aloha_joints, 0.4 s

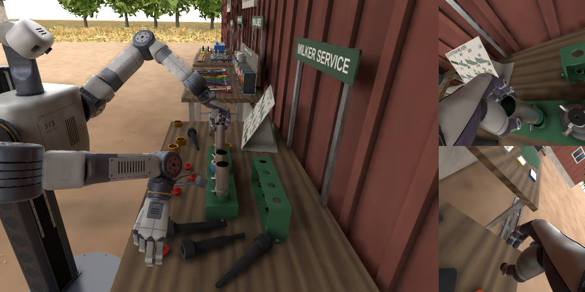R joints 105 28 -117 96 -96 103 -40, 540 -217 100, -11 -2 -99, 19 -98 0, 36, tips 15 21 125, 24 72 126, 6 72 125, -10 40 66, -22 39 59. L joints -32 134 25 107 81 -63 94, 563 382 212, 0 0 -100, -72 -70 0, 36, tips 15 -22 124, 22 -72 125, 4 -74 126, -12 -67 122, -27 -69 109. Torso joints 589. Base. Camera 797 -679 641, -20 88 -43, 97 22 1
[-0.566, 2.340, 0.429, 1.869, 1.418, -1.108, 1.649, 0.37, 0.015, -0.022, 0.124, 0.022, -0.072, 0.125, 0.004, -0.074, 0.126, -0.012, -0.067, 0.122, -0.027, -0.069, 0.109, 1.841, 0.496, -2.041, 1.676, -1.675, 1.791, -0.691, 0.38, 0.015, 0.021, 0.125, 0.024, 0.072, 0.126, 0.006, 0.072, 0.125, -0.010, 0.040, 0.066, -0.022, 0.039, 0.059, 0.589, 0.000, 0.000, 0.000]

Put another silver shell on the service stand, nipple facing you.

[-0.632, 2.324, 0.479, 1.875, 1.368, -1.159, 1.680, 0.22, 0.017, -0.049, 0.116, 0.021, -0.058, 0.122, 0.005, -0.064, 0.123, -0.012, -0.067, 0.122, -0.027, -0.069, 0.109, 1.842, 0.497, -2.041, 1.678, -1.675, 1.791, -0.689, 0.38, 0.015, 0.021, 0.124, 0.024, 0.072, 0.126, 0.006, 0.072, 0.125, -0.010, 0.040, 0.066, -0.021, 0.039, 0.059, 0.588, 0.000, 0.000, 0.000]
